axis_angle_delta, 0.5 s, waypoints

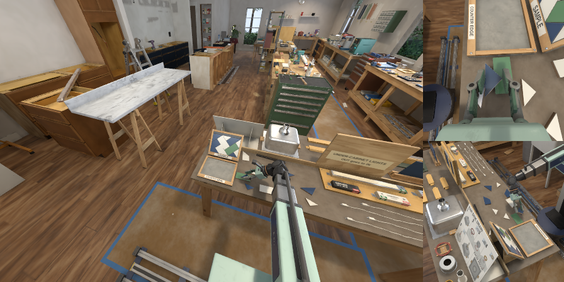R 647 142 876, 6 71 -71, 100 -5 4, 35. Base. Camera 35 196 1685, 71 23 -66, 31 -95 0

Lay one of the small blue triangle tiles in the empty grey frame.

position: -1.6 21.4 -0.2; rotation: 0.68 0.30 0.67 3.2; gripper: 2.5
base: 0.0 0.0 0.0
